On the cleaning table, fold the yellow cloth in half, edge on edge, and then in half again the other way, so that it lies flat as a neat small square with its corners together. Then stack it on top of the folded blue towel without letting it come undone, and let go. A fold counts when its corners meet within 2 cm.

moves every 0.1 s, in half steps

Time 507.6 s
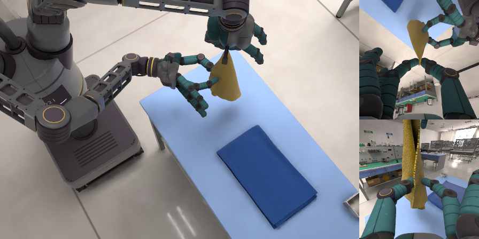C568 R520823424599503483483500401013t500478732i537661709m500519734r463664707e378773353 L532771426505597525402500521000t500517732i537376732m500489735r463376732e416673412

hold
hold
hold
hold
hold
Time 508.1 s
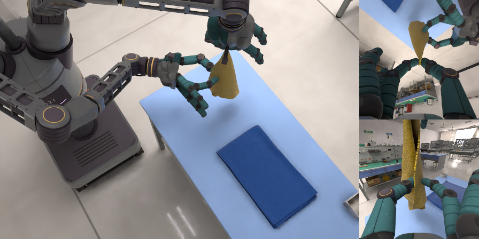C568 R520823424599503483483500401013t500478732i537661709m500519734r463664707e378773353 L532771426505597525402500521000t500517732i537376732m500489735r463376732e416673412

hold
hold
hold
hold
hold
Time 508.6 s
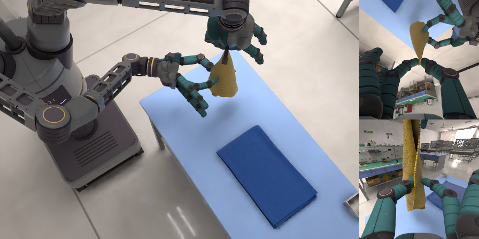C568 R520823424599503483483500401013t500478732i537661709m500519734r463664707e378773353 L532771426505597525402500521000t500517732i537376732m500489735r463376732e416673412

hold
hold
hold
hold
hold
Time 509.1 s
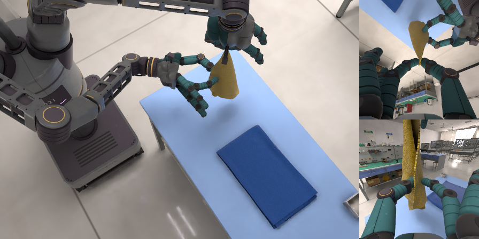C568 R520823424599503483483500401013t500478732i537661709m500519734r463664707e378773353 L532771426505597525402500521000t500517732i537376732m500489735r463376732e416673412

hold
hold
hold
hold
hold
hold
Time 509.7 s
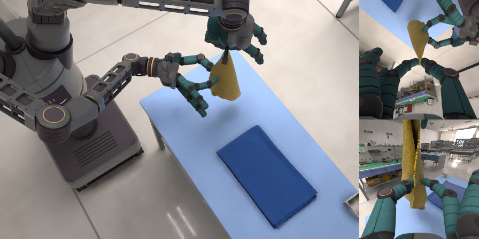C568 R520823424599503483483500401013t500478732i537661709m500519734r463664707e378773353 L532771426505597525402500521000t500517732i537376732m500489735r463376732e416673412

R496498500 L496492500
R496502500499500498500 L496488500
R496504500500500496500 L497486502
R498506501500500496500 L497486502
R498508501499500494500 L496486500
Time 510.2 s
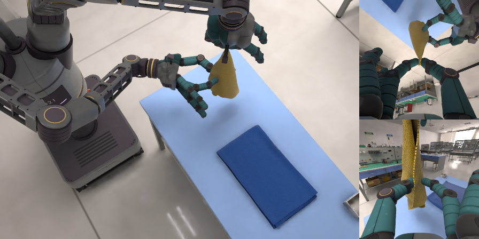C568 R520825424599501483483500401013t500478732i537661709m500519734r463664707e378775354 L532769426505597525402500521000t500517732i537376732m500489735r463376732e416673412

R497508502499500494500 L496484500
R494512501499500494500 L496482500
R496514500500500491500e497536506 L494480501
R497516499500500491500 L494478501
R496516500500500491500 L496478500
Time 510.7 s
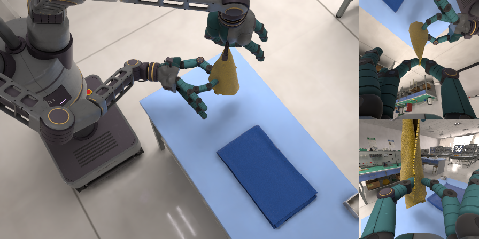C568 R520828424599495484484500401013t500478732i537661709m500519734r463664707e378782356 L532766426505597525402500521000t500517732i537376732m500489735r463376732e415671413

R496514500497500490500 L498480501
R496514500498500492500 L498480501
R496512500499500494500e507514517 L496482500
R497510502500500493500e511502519 L494484501
R497508502499500494500e512498521 L494484501
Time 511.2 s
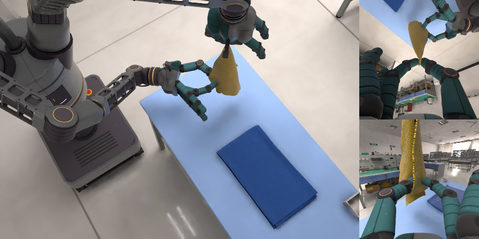C568 R519833424598487484484500401013t500478732i537661709m500519734r463664707e379786359 L532762426505597525402500521000t500517732i537376732m500489735r463376732e415671414

R497506502e510498517 L497484502
R496504500501500497500e509500516 L497486499
R497504499501500497500 L496490500
hold
hold
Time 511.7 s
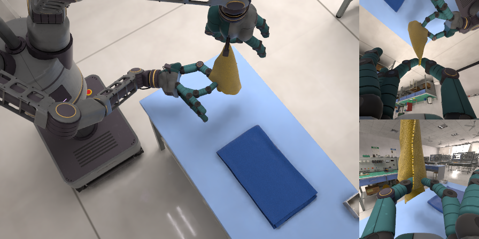C568 R519835424597484484484501401013t500478732i537661709m500519734r463664707e380786362 L532760426505597525402500521000t500517732i537376732m500489735r463376732e415670415

hold
hold
hold
hold
hold
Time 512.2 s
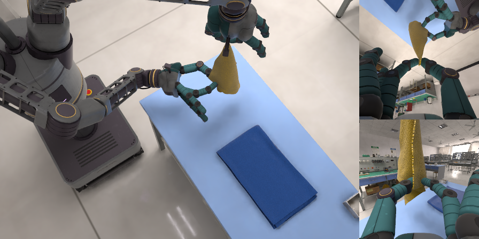C568 R519835424597484484484500401013t500478732i537661709m500519734r463664707e380786362 L532760426505597525402500521000t500517732i537376732m500489735r463376732e415671415

hold
hold
hold
hold
hold
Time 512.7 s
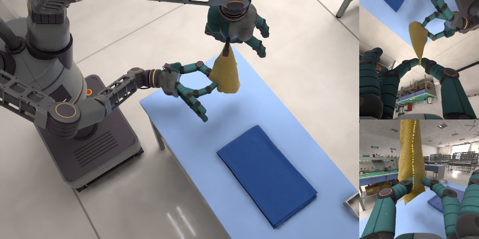C568 R519835424597484484484500401013t500478732i537661709m500519734r463664707e380786362 L532760426505597525402500521000t500517732i537376732m500489735r463376732e415671415

hold
R492498502
R489498504
R488498507
R490498506
R490498506
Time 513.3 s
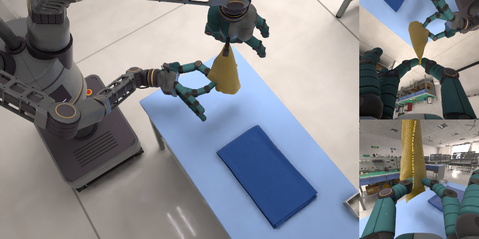C568 R517836425598485484484500401013t500478732i537661709m500519734r463664707e380786362 L532760426505597525402500521000t500517732i537376732m500489735r463376732e415671415

R489498504
hold
hold
hold
hold
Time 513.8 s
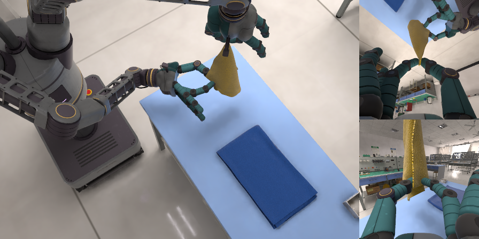C568 R516836426597484484484500401013t500478732i537661709m500519734r463664707e380786362 L532760426505597525402500521000t500517732i537376732m500489735r463376732e415671415

hold
hold
hold
hold
hold
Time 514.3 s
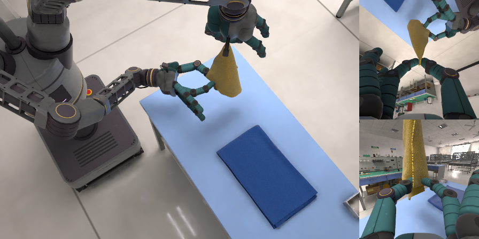C568 R516836426597484484484500401013t500478732i537661709m500519734r463664707e380786362 L532760426505597525402500521000t500517732i537376732m500489735r463376732e415671415

hold
hold
Rt500502500i500503497m500499500
Rt500506500m500496500
hold
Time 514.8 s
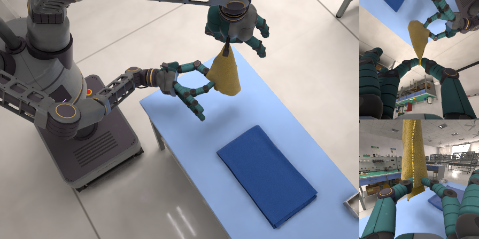C568 R516836426597484484484500401011t500479732i537660710m500519734r463664707e380786362 L532760426505597525402500521000t500517732i537376732m500489735r463376732e415671415

Rt500506500m500496500
Rt500506500m500495500
Rt500506500
Rt500506500m500495500
Rt500503499m500496499
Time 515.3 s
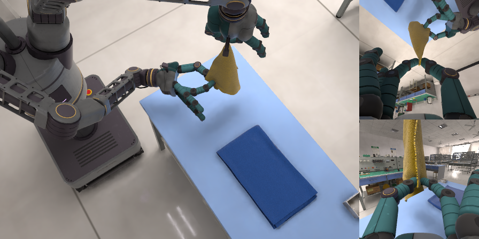C568 R516836426597484484484500401001t500485733i537660711m500515736r463664707e380786362 L532760426505597525402500521000t500517732i537376732m500489735r463376732e415671415

Rt500510496i500501499m500486495r500497503
Rt500516493i500496503m500477490r500492507
Rt500519491i500492507m500472487r500488510
Ri500491507r500489509
Ri500492505r500490508
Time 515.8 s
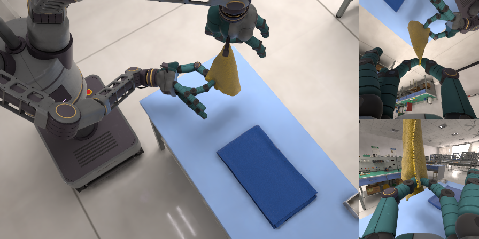C568 R516836426597484484484500401000t500486733i537651718m500514735r463653716e380786362 L532760426505597525402500521000t500517732i537376732m500489735r463376732e415671415

Ri500493505r500490507
Ri500493505r500492506
Ri500491505
Ri500497502r500495503
Ri500499500r500498501
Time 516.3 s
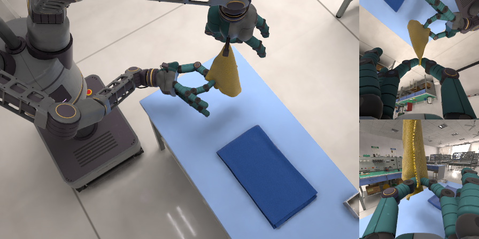C568 R516836426597484484484500401000t500486733i537638726m500514735r463644723e380786362 L532760426505597525402500521000t500517732i537376732m500489735r463376732e415671415

Ri500496502r500499501
Ri500496502r500496502
Ri500495503r500496502
Ri500495502r500498501
Rr500496502
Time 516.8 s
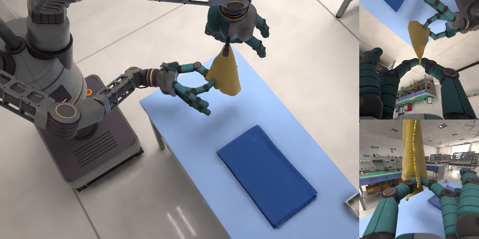C568 R516836426597484484484500401000t500486733i537635728m500514735r463637727e380786362 L532760426505597525402500521000t500517732i537376732m500489735r463376732e415671415

Ri500497501r500495502
Ri500495502
Ri500494502r500496502
Rr500494503
Ri500497501
